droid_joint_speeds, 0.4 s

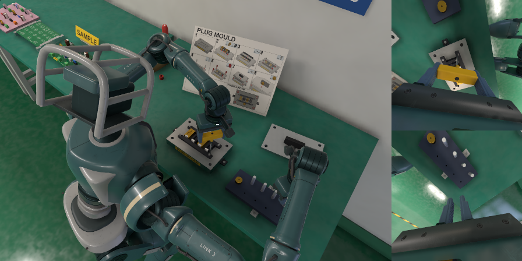R joints 130 75 -108 104 -75 109 -46, 381 -401 182, -1 0 -100, 97 -24 -1, 16. L joints 114 0 -90 91 -66 92 -18, 347 -81 158, 1 5 -100, -95 33 0, 75. Torso joints 259. Base. Camera -48 -517 944, 37 49 -79, 82 -57 2

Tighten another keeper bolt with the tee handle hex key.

[0.00, 0.00, 0.00, 0.00, 0.00, 0.00, 0.00, 0.86, 0.20, -0.01, -0.23, -0.03, 0.30, -0.21, 1.90, 0.40, 0.000, 0.000, 0.000, 0.000]
